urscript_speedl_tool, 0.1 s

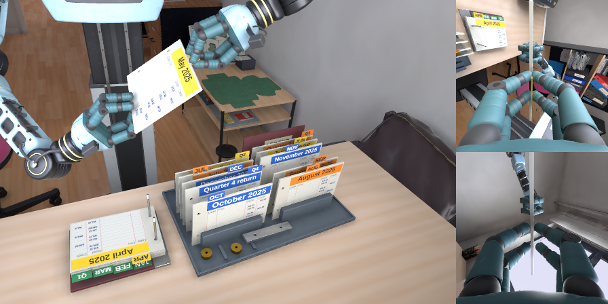R -174 334 595, 81 -56 19, -51 -82 -24, 6, tips 19 -11 131, 19 11 131, -19 14 131, -19 -10 131. L -51 240 646, -81 55 -19, -50 -83 -24, 0, tips 18 5 130, 19 -6 131, -19 -6 131, -19 5 130. Base. Camera 1438, 4 59 81, 100 -6 0

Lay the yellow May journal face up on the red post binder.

speedl(in_tool([-0.002, -0.002, 0.009, 0.00, 0.00, 0.00]), a=5) # right
rq_move(255) # right
set_thumb([0.000, 0.014, 0.000]) # right
set_index([0.000, -0.013, 0.000]) # right
set_middle([0.000, -0.010, 0.000]) # right
set_ring([0.000, 0.015, 0.000]) # right
speedl(in_tool([0.000, 0.000, 0.000, 0.00, 0.00, 0.00]), a=5) # left
rq_move(255) # left
set_thumb([0.000, 0.000, 0.000]) # left
set_index([0.000, 0.000, 0.000]) # left
set_middle([0.000, 0.000, 0.000]) # left
set_ring([0.000, 0.000, 0.000]) # left
set_base([0.000, 0.000, 0.00])
